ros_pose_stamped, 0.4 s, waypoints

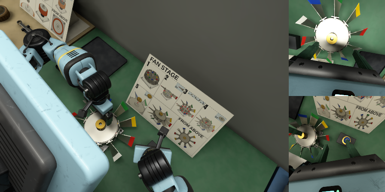R 432 -107 1091, 32 32 -89, 71 -70 0, 56. L 370 137 1025, -10 -2 -99, -13 99 -1, 110. Base. Camera 262 -185 1828, 34 30 -89, 78 -62 9
right_pose: {position: {x: 0.4319, y: -0.1074, z: 1.0913}, orientation: {x: -0.898, y: -0.373, z: -0.214, w: 0.091}}
right_gripper: {position: 0.0555}
left_pose: {position: {x: 0.3702, y: 0.1366, z: 1.0254}, orientation: {x: 0.063, y: -0.997, z: 0.007, w: 0.052}}
left_gripper: {position: 0.1099}
base: {forward: 0.0000, left: 0.0000, turn_left: 0.000}

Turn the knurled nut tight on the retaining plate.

right_pose: {position: {x: 0.4309, y: -0.1063, z: 1.0911}, orientation: {x: -0.898, y: -0.373, z: -0.214, w: 0.091}}
left_pose: {position: {x: 0.3863, y: 0.1598, z: 1.0309}, orientation: {x: 0.316, y: -0.944, z: 0.032, w: 0.090}}
base: {forward: -0.0003, left: 0.0003, turn_left: 0.000}
